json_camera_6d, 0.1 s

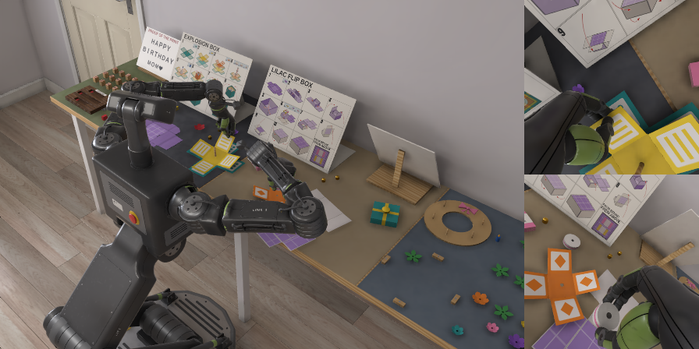R 56 32 1853, 1 77 64, 69 -47 55, 28, tips 16 25 124, 24 69 125, 6 68 125, -10 43 56, -22 42 51. L -157 -142 2196, -23 92 30, -54 14 -83, 0, tips 23 -70 106, 25 -76 126, 7 -75 127, -10 -40 66, -22 -39 60. Base. Camera 1340, -1 -78 -63
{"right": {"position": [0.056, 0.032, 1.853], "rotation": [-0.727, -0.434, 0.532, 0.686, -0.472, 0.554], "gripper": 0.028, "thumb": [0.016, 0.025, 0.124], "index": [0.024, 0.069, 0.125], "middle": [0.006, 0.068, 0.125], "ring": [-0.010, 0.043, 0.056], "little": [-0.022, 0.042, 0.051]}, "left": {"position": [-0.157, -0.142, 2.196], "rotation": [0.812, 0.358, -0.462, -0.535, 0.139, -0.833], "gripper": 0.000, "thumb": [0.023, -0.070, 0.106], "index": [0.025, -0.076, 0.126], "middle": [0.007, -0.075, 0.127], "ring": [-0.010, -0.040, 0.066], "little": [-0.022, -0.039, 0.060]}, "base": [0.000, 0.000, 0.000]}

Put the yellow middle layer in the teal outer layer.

{"right": {"position": [0.056, 0.032, 1.853], "rotation": [-0.727, -0.434, 0.532, 0.686, -0.472, 0.554], "gripper": 0.012, "thumb": [0.015, 0.034, 0.122], "index": [0.023, 0.064, 0.124], "middle": [0.006, 0.064, 0.124], "ring": [-0.011, 0.043, 0.056], "little": [-0.022, 0.042, 0.051]}, "left": {"position": [-0.155, -0.131, 2.209], "rotation": [0.812, 0.354, -0.464, -0.538, 0.144, -0.831], "gripper": 0.000, "thumb": [0.026, -0.083, 0.093], "index": [0.024, -0.064, 0.125], "middle": [0.006, -0.067, 0.125], "ring": [-0.010, -0.041, 0.067], "little": [-0.021, -0.039, 0.060]}, "base": [0.000, 0.000, 0.000]}
